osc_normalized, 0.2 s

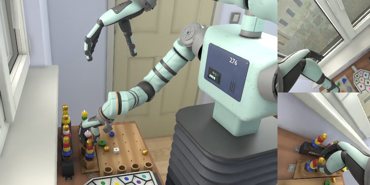R 485 -145 123, 0 0 -100, 76 -65 0, 20, tips 12 23 104, 20 56 105, 4 56 105. L 482 84 530, 0 0 -100, -100 0 0, 81, tips 13 10 103, 18 -89 104, 3 -90 105. Base. Camera 637 590 705, -36 -82 -45, -93 37 8

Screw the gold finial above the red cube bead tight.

[0.001, -0.001, 0.002, 0.004, 0.011, 0.433, 0.36, 0.000, -0.018, 0.001, 0.000, 0.011, 0.000, 0.000, 0.018, 0.000, 0.000, 0.000, 0.000, 0.000, 0.000, 0.000, -1.00, 0.000, 0.000, 0.000, 0.000, 0.000, 0.000, 0.000, 0.000, 0.000, 0.000, 0.000, 0.000]
